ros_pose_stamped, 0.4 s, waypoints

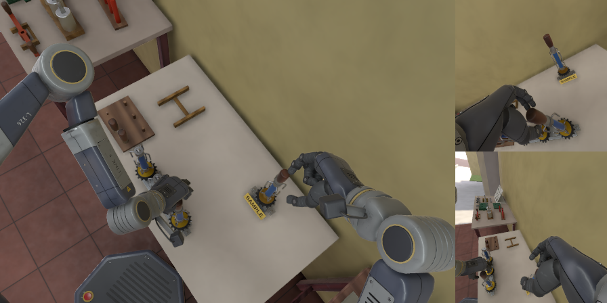R 476 -213 1391, -21 38 -90, 87 49 0, 24, tips 15 20 124, 15 74 125, 7 43 74, -10 40 66, -22 39 60. L 377 -7 1059, 0 0 -100, -100 4 0, 38, tips 15 -20 125, 24 -73 125, 6 -73 125, -10 -40 66, -21 -39 60. Base. Camera 232 -172 1946, 37 15 -92, 59 -80 10
right_pose: {position: {x: 0.4758, y: -0.2133, z: 1.3910}, orientation: {x: -0.492, y: -0.842, z: -0.112, w: 0.190}}
right_gripper: {position: 0.0235}
right_thumb: {thumb_x: 0.0146, thumb_y: 0.0199, thumb_z: 0.1242}
right_index: {index_x: 0.0152, index_y: 0.0739, index_z: 0.1251}
right_middle: {middle_x: 0.0066, middle_y: 0.0430, middle_z: 0.0736}
right_ring: {ring_x: -0.0098, ring_y: 0.0401, ring_z: 0.0657}
right_little: {little_x: -0.0217, little_y: 0.0394, little_z: 0.0595}
left_pose: {position: {x: 0.3772, y: -0.0073, z: 1.0593}, orientation: {x: -0.694, y: 0.720, z: 0.001, w: 0.001}}
left_gripper: {position: 0.0380}
left_thumb: {thumb_x: 0.0147, thumb_y: -0.0202, thumb_z: 0.1246}
left_index: {index_x: 0.0237, index_y: -0.0732, index_z: 0.1250}
left_middle: {middle_x: 0.0062, middle_y: -0.0733, middle_z: 0.1250}
left_ring: {ring_x: -0.0101, ring_y: -0.0401, ring_z: 0.0658}
left_little: {little_x: -0.0215, little_y: -0.0388, little_z: 0.0597}
base: {forward: 0.0000, left: 0.0000, turn_left: 0.000}

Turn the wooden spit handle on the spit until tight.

right_pose: {position: {x: 0.4757, y: -0.2124, z: 1.3913}, orientation: {x: -0.493, y: -0.842, z: -0.111, w: 0.189}}
right_gripper: {position: 0.0237}
right_thumb: {thumb_x: 0.0148, thumb_y: 0.0199, thumb_z: 0.1242}
right_index: {index_x: 0.0151, index_y: 0.0729, index_z: 0.1251}
right_middle: {middle_x: 0.0062, middle_y: 0.0435, middle_z: 0.0734}
right_ring: {ring_x: -0.0098, ring_y: 0.0401, ring_z: 0.0656}
right_little: {little_x: -0.0212, little_y: 0.0393, little_z: 0.0589}
left_pose: {position: {x: 0.3780, y: -0.0073, z: 1.0598}, orientation: {x: -0.694, y: 0.720, z: 0.002, w: 0.001}}
left_gripper: {position: 0.0335}
left_thumb: {thumb_x: 0.0147, thumb_y: -0.0242, thumb_z: 0.1236}
left_index: {index_x: 0.0237, index_y: -0.0712, index_z: 0.1250}
left_middle: {middle_x: 0.0062, middle_y: -0.0703, middle_z: 0.1250}
left_little: {little_x: -0.0207, little_y: -0.0389, little_z: 0.0592}
base: {forward: 0.0001, left: 0.0001, turn_left: 0.000}
